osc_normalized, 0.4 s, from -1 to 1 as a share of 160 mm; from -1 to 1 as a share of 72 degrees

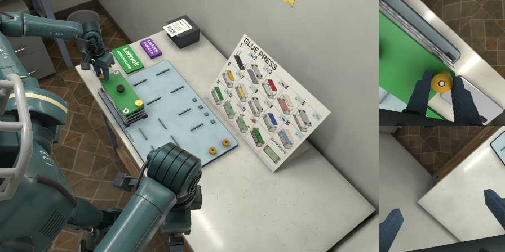R 404 -103 437, 0 0 -100, 0 100 0, 110. L 160 571 106, 0 0 -100, -85 53 0, 27. Base. Camera 394 -297 1054, 7 54 -84, 100 -8 4

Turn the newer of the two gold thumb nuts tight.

[0.000, 0.000, 0.000, 0.000, 0.000, 0.000, -1.00, 0.004, -0.003, -0.001, -0.004, 0.005, -0.363, 0.62, 0.000, 0.000, 0.000]
